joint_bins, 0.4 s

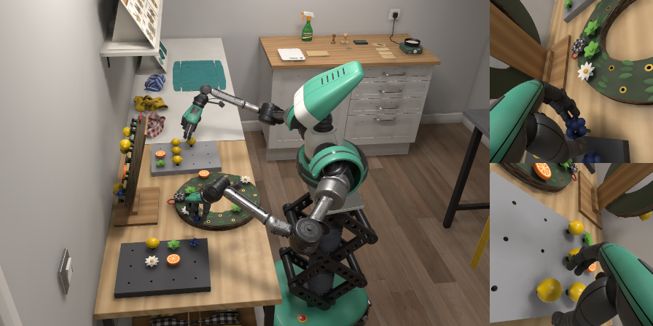R joints 47 58 -10 75 86 -86 -73, 557 -454 100, 25 -11 -96, 42 91 1, 63, tips 15 8 124, 24 85 126, 6 86 125, -10 40 66, -22 39 59. L joints 72 58 -54 103 83 -68 -24, 553 197 118, 17 10 -98, -50 86 0, 29, tips 15 -23 124, 24 -67 125, 6 -67 125, -10 -42 56, -22 -42 51. Torso joints 230. Base. Camera 583 1560 1271, -12 -82 -56, -99 13 2

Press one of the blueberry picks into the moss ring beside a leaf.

129 128 127 127 128 128 127 166 128 128 128 128 128 128 128 128 128 128 128 128 128 128 128 123 118 127 159 137 122 115 39 128 128 128 128 128 128 128 128 128 128 128 128 128 128 128 128 128 128 128
